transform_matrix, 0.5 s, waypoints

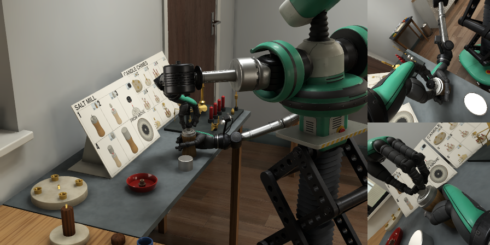R 426 285 65, 2 99 -10, 100 -1 5, 0, tips 15 36 121, 20 59 123, 5 40 115, -12 51 120, -27 94 107. L 423 247 139, -1 1 -100, -7 100 1, 32, tips 16 -23 124, 24 -71 126, 6 -70 125, -10 -40 63, -21 -39 57. Base. Camera -1098 1409 899, 75 -56 -37, -60 -80 0
right matrix: -0.046 0.999 0.018 0.426 0.103 -0.014 0.995 0.285 0.994 0.047 -0.103 0.065; gripper: 0.000; thumb: 0.015 0.036 0.121; index: 0.020 0.059 0.123; middle: 0.005 0.040 0.115; ring: -0.012 0.051 0.120; little: -0.027 0.094 0.107
left matrix: -0.998 -0.068 -0.014 0.423 -0.068 0.998 0.011 0.247 0.014 0.012 -1.000 0.139; gripper: 0.032; thumb: 0.016 -0.023 0.124; index: 0.024 -0.071 0.126; middle: 0.006 -0.070 0.125; ring: -0.010 -0.040 0.063; little: -0.021 -0.039 0.057
base: 0.000 0.000 0.000

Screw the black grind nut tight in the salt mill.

right matrix: -0.046 0.999 0.019 0.427 0.106 -0.014 0.994 0.285 0.993 0.048 -0.105 0.065; thumb: 0.016 0.064 0.109; index: 0.020 0.043 0.118; middle: 0.005 0.039 0.115; ring: -0.012 0.049 0.119; little: -0.027 0.095 0.107
left matrix: -0.607 -0.795 -0.008 0.422 -0.795 0.607 0.005 0.247 0.001 0.009 -1.000 0.139; thumb: 0.015 -0.023 0.124; index: 0.024 -0.071 0.125; ring: -0.010 -0.040 0.066; little: -0.021 -0.040 0.059
